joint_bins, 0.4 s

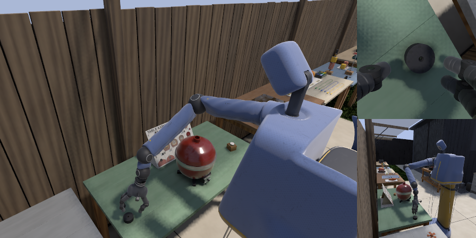R joints 80 -1 -115 89 -48 -14 127, 632 301 86, 7 29 -95, 63 73 27, 74, tips 0 -48 176, 15 48 178, -15 48 178. Torso joints 856. Base. Camera -162 720 1211, 62 -59 -51, -68 -74 3

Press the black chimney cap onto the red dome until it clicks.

123 95 122 70 95 174 120 127 128 127 128 128 128 128 128 128 128 127 128 128 128
